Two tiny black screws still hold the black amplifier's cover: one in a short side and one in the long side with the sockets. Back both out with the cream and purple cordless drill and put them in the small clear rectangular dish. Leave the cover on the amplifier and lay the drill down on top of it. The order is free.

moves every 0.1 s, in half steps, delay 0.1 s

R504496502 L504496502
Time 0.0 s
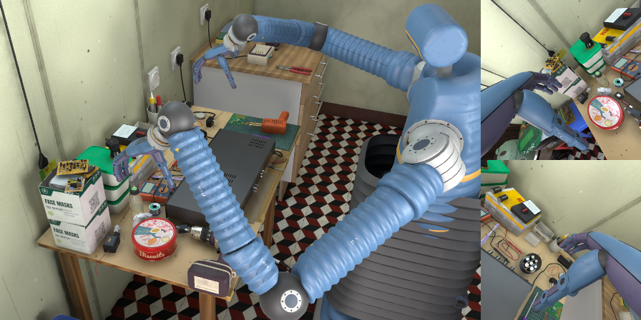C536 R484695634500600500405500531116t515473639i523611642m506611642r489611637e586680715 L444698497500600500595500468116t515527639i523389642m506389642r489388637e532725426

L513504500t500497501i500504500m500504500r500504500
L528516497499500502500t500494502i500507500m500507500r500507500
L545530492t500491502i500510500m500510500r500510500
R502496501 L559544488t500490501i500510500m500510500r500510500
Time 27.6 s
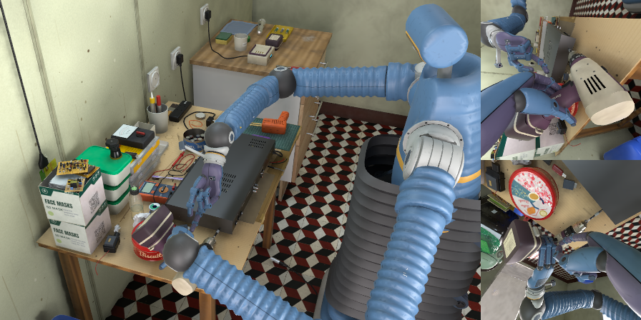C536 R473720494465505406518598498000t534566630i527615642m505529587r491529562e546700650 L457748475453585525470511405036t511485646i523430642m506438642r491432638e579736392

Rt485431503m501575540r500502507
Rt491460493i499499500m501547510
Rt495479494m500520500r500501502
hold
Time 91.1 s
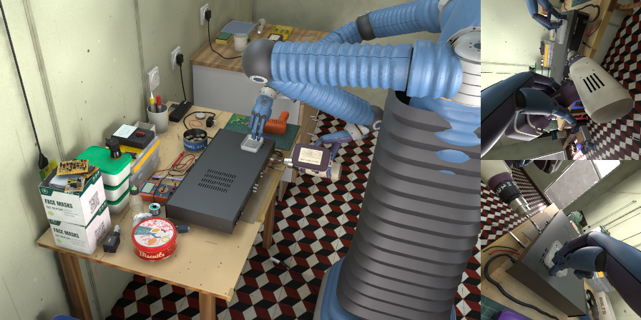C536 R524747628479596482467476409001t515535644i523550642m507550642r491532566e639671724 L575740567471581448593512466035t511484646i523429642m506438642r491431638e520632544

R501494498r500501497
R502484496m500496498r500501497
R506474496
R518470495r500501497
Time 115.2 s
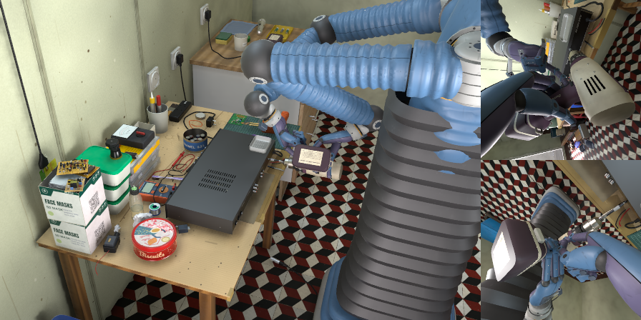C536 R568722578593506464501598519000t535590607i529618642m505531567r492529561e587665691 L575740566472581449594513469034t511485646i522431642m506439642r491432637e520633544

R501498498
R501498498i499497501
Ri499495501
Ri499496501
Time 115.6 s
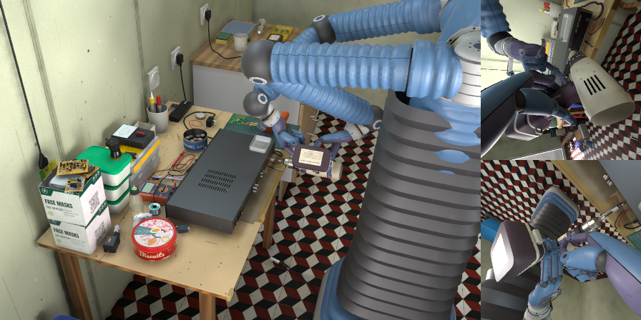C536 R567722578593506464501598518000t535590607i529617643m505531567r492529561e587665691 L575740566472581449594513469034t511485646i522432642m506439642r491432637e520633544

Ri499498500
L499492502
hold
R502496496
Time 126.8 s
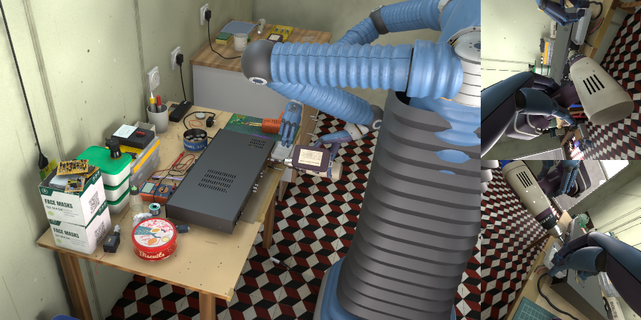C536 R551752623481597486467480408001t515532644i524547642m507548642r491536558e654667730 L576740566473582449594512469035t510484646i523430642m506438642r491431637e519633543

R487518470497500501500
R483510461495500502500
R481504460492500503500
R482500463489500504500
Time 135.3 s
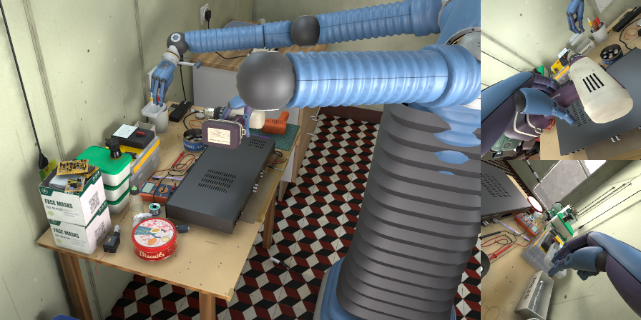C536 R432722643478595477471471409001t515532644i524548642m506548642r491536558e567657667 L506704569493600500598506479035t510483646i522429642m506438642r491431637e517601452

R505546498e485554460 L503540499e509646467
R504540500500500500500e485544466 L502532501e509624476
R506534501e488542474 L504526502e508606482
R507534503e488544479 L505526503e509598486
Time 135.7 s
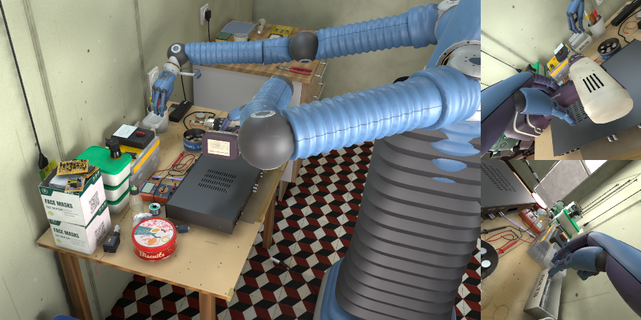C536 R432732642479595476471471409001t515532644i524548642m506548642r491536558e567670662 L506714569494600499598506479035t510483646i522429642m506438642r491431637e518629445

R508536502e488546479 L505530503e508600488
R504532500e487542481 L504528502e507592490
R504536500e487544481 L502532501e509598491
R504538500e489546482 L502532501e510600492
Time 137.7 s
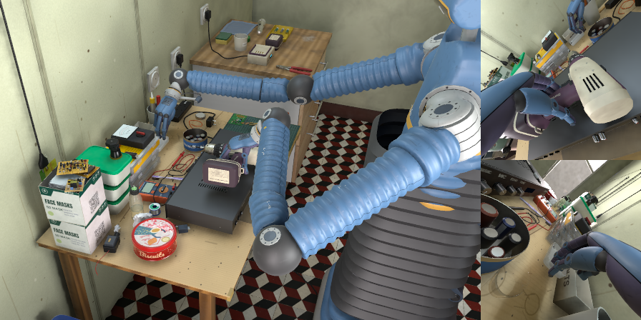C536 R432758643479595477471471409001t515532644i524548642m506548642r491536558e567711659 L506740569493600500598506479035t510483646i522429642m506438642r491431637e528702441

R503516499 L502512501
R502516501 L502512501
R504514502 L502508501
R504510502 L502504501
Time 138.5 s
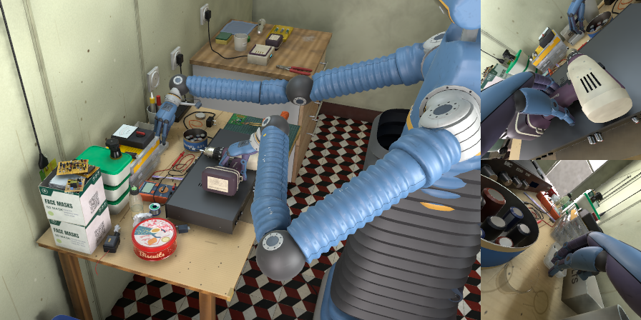C536 R431764642478595476471470409001t515532644i524548642m506548642r491536558e566711657 L505747569493600501598507479034t509483645i522430641m506437642r491430638e530705440

Rt500499500i500499500m500499500 Lt500501500i500500501m501500500r500501500
Ri500501500m500501500 Li500499500m500499500r500499500
Rt500499500
Rt500498500i500501499m500501499 Lt500501499i500500499m500500499r500500499
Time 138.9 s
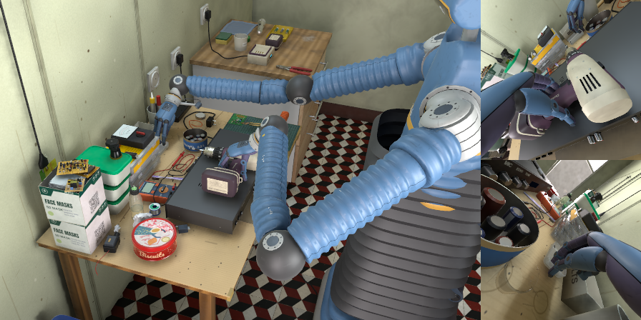C536 R431764642478595476471470409003t515531644i524549643m506549643r491536558e566711656 L505747569494600500598506479038t509484646i522428642m506435643r491428639e530705440

Ri500501500m500501500 Lt500502500m500500499r500500499
Rt500493501i500505500m500505500r500500501 Lt501506499i499497500m500496499r500496499
Rt500488501i499511500m500510500r500498505 Lt503514498i500492500m500489499r500493499
Rt500485501i499509500r500498506 Lt506520496i500487500m500486498r499492498
Rt500485500i500505500r500498507 Lt507522495i501486500m500483498r499489498
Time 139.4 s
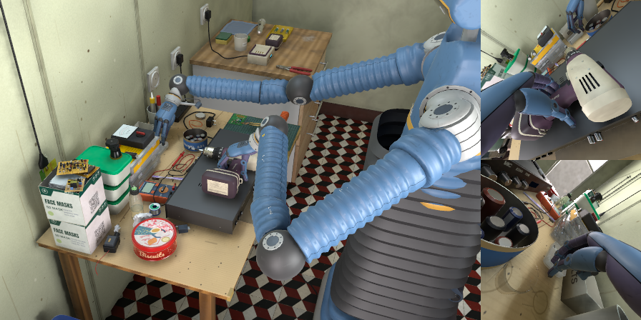C536 R431763642478595476471470409010t515530645i524555642m506555642r491536560e566711656 L505747569494600500598506479049t510490645i522423642m506428642r491423638e530705440

Rt500486499r500498506 Lt505521495i501489501m500484500r499487499
Rr500498505 L502498501499500502500t501511500i500492500r500490501
Rt500489498r500498504 Lt499501500i500497500m500496501
Lt498494501i500501500
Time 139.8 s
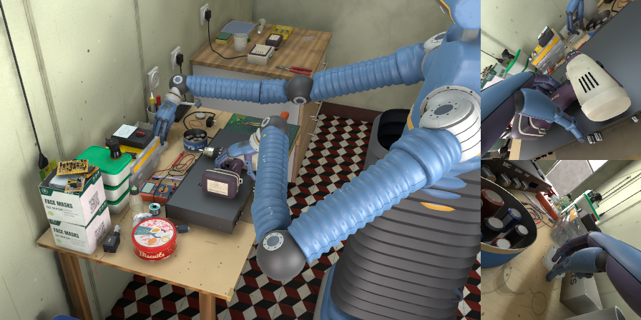C536 R431763642478595476471470409023t515522645i524560642m506560642r491532568e566711656 L506747569493600500598507479092t517515640i523407642m506408641r490408637e530705440

Rt500490499
Rt501491499 Lr500501500
Rt501492499
hold
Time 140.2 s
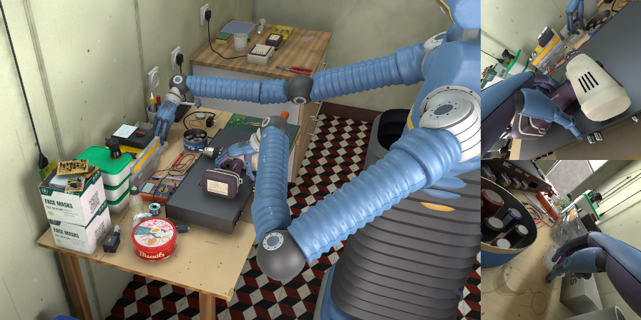C536 R431763642478595477471471409026t514519644i524560642m506560642r491531570e566711656 L506747569493600500598507479087t515509641i523408642m506408642r490407638e530705440

hold
Rt501493499
hold
Rt501494499
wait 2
R505492503t501494499 L502478501
R505478503 L502460501e490482502
R504460502t501496499 L501440503e485472504
R504444500t500502500 L504426502e484470506
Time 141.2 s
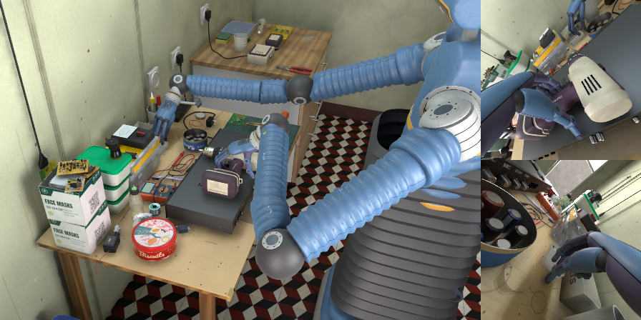C536 R431762643478595477471471409028t516517644i524560642m506560642r491531570e566711657 L505744569493600500598507479086t515509641i523408642m506408642r490407638e529704440

R511434501t499505500 L504410500e481464507
R521428503t499505500 L503404495
R532426508 L498404479
R539426511 L494408460
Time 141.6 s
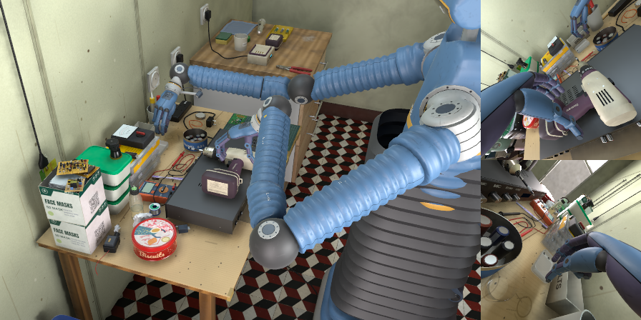C536 R433750643478595477471471409024t515521644i524560642m506560642r491531570e569712661 L505727568493600500598507479086t515509641i523408642m506408642r490407638e525696441

R540428510 L490416445
R540432510 L491422439e517452444
R536440508 L491432443e517454448
R529450509 L491442452
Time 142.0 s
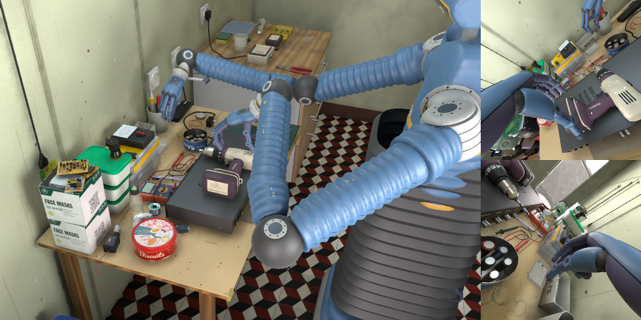C536 R441735644478595477471471409022t515523644i524560642m506560642r491531570e574717667 L503710558493600500598507479086t515509641i523408642m506408642r490407638e527687432

R523460506 L494456464
R518468504 L497464474
R512480503 L500478487
hold
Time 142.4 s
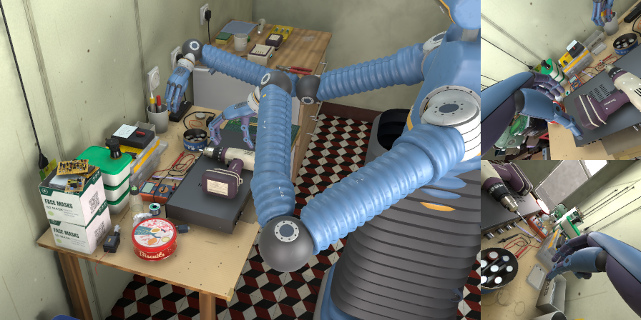C536 R445727645478595476471471409022t515523644i524560642m506560642r491531570e577718671 L502701550493600500598507479086t515509641i523408642m506408642r490407638e530680425

hold
hold
hold
hold
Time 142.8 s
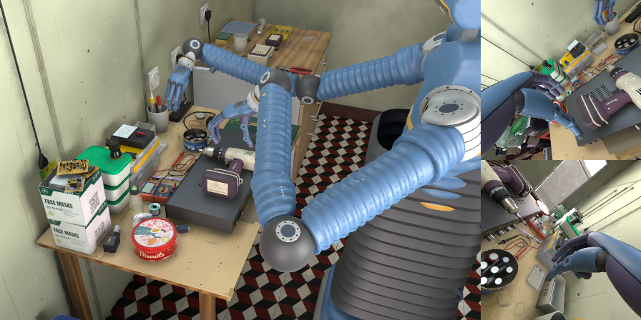C536 R446726645478595476471470409022t515523644i524560642m506560642r491531570e577718671 L501700549493600500598507479086t515509641i523408642m506408642r490407638e530680424

hold
R499498502
R498498504
hold
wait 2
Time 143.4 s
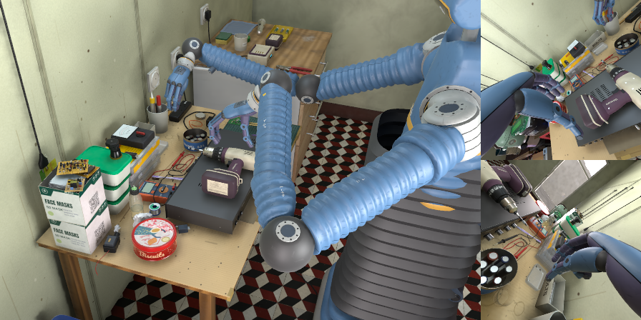C536 R445727646478595476471470409022t515523644i524560642m506560642r491531570e577717671 L501700549493600500598507479086t515509641i523408642m506408642r490407638e530680424

hold
hold
hold
hold
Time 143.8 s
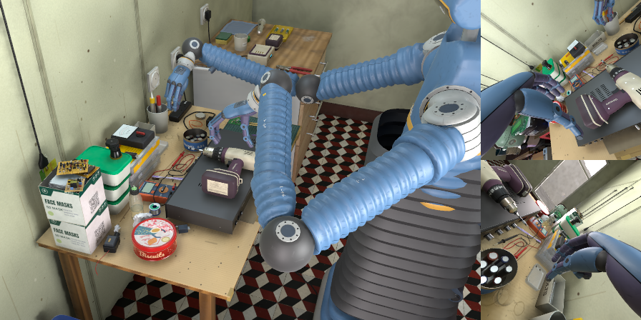C536 R445727646478595476471470409022t515523644i524560642m506560642r491531570e577717671 L501700549493600500598507479086t515509641i523408642m506408642r490407638e530680424

hold
hold
hold
hold
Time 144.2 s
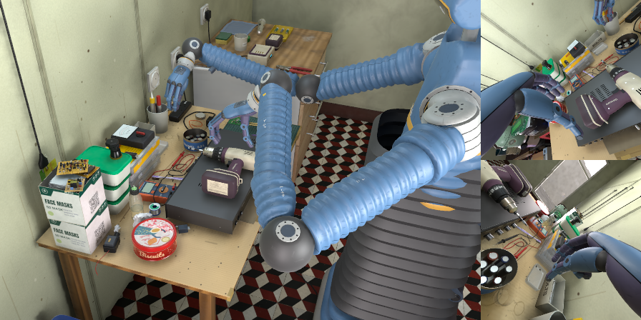C536 R445727646478595476471470409022t515523644i524560642m506560642r491531570e577717671 L501700549493600500598507479086t515509641i523408642m506408642r490407638e530680424

done
